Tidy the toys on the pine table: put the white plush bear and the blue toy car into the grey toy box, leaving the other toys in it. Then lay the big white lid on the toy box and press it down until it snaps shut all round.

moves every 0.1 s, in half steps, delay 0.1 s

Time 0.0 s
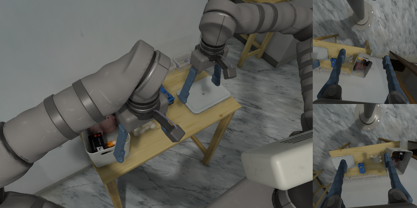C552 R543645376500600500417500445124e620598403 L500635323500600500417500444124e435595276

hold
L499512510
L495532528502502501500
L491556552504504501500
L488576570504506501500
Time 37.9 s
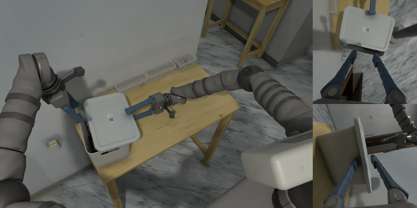C552 R481708394413499450501400501040e599655405 L444680377518598512542503409055e432631289

R571500529501500498500 L599548556489516519460e548510588
R577500533 L594548552490514518460
R574500532 L577548541490512516482
R561500525 L557542530494510513500
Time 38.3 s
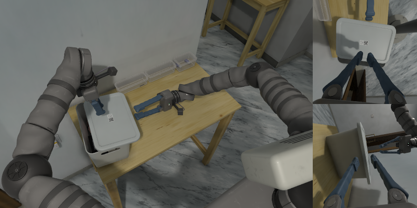C552 R493708399413500451500400500040e608652407 L460688387508600504533501406015e441632304

R537500515 L530530517
L514514509499504504500
hold
hold
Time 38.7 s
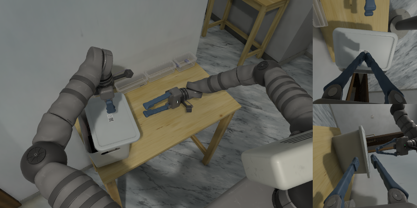C552 R499708402413500451500400500040e612652407 L466692390503600501530500405000e444633308

hold
hold
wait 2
L501520498
L501538498
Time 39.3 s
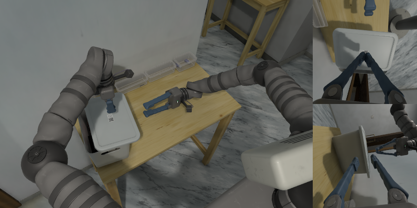C552 R499708402413500450500400500040e612652407 L466693390503600501530500405000e444633308

L501554498
L501556498
L501550498
L501540498
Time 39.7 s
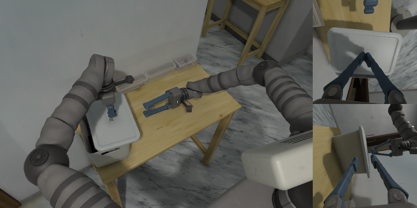C552 R499708402413500450500400500040e612652407 L466702389503600501530500405000e444638308

L500530500
L498524499
L488516498
L479508495
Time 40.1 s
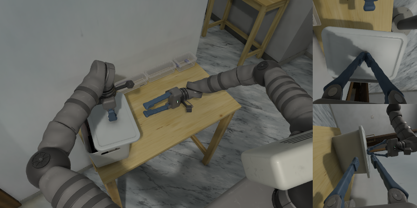C552 R499708402413500450500400500040e612652407 L466706389503600501530500404000e444641307

L469506491
L465508490
L463508489
L462508489
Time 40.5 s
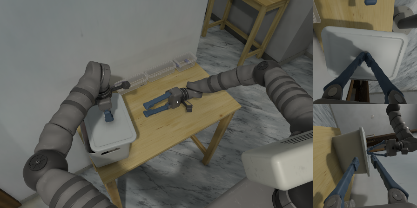C552 R499708402413500450500400500040e612652407 L461706388504600501530500404000e442640305

L462508489
L463510491
L474516495
L484526499e499520496
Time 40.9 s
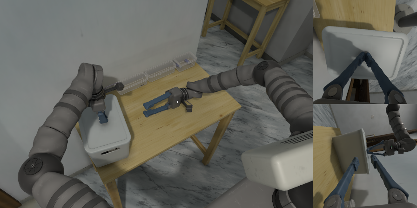C552 R499708402413500450500400500040e612652407 L455707386504600501530500405000e441640303

L494530498
L496536499
L496538499
R499500502 L496534499
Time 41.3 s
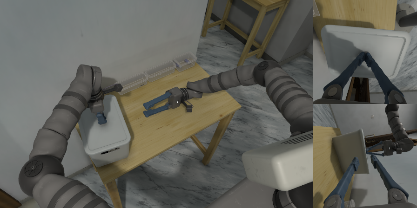C552 R499707402413500450500400500040e612652407 L455708386503600502530501405000e441642303

hold
hold
L496508499
L497482497498500499505
L501452492
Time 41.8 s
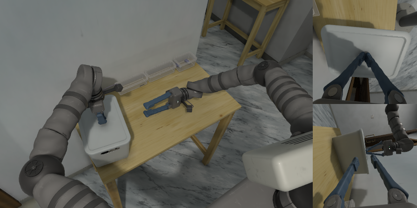C552 R499707402413500450500400500040e612652407 L455707386503600501530500405000e441641303

L507422486501500498539
L517398474
L523392464500500500540
L529390453500500500535
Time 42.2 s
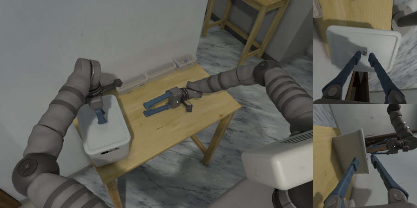C552 R499708402413500450500400500040e612652407 L456695384503600502530501405047e438633300

L532398450498500499537e483450471
L529414453
L524434462498500499500
L514460477
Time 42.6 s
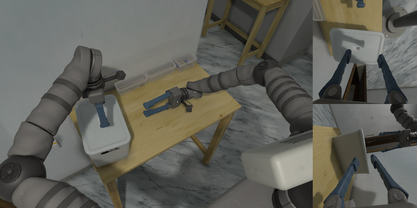C552 R499708402413500450500400500040e612652407 L461679376503600502530501405090e435625295

hold
hold
hold
hold
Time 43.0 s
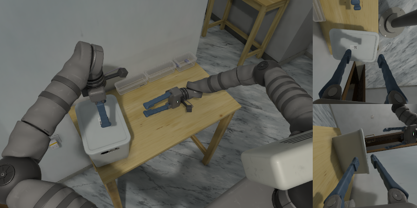C552 R499708402413500450500400500040e612652407 L463675374503600501530500405090e435624294

hold
hold
hold
hold
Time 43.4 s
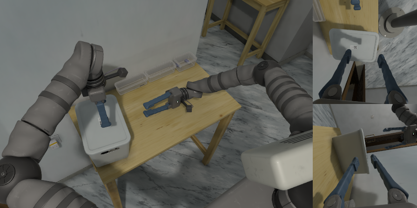C552 R499708402413500450500400500040e612652407 L463675374503600501530500405090e435624294

hold
hold
hold
hold
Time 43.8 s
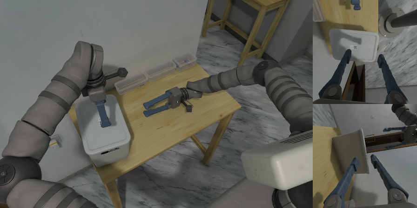C552 R499708402413500450500400500040e612652407 L463675374503600501530500405090e435624294

done
